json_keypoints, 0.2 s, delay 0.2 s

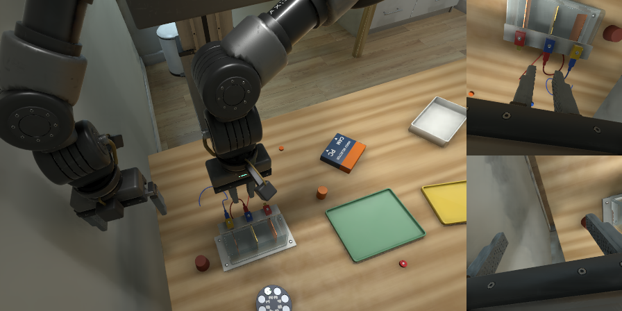R 509 -262 156, 0 0 -100, 0 100 0, 110. L 511 -38 133, 0 0 -100, 8 -100 0, 24. Base. Camera 795 -75 637, -61 7 -79, 24 97 -10
{"right": {"points": [508.7, -261.9, 275.8, 508.6, -326.9, 155.8, 508.6, -196.9, 155.8]}, "left": {"points": [511.3, -37.2, 253.0, 513.4, -59.5, 133.0, 509.6, -15.5, 132.9]}, "base": [0.0, 0.0, 0.000]}

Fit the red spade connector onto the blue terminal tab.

{"right": {"points": [508.6, -261.8, 275.9, 508.6, -326.8, 155.9, 508.6, -196.8, 155.9]}, "left": {"points": [511.5, -37.4, 303.6, 513.4, -59.8, 183.7, 509.8, -15.7, 183.5]}}
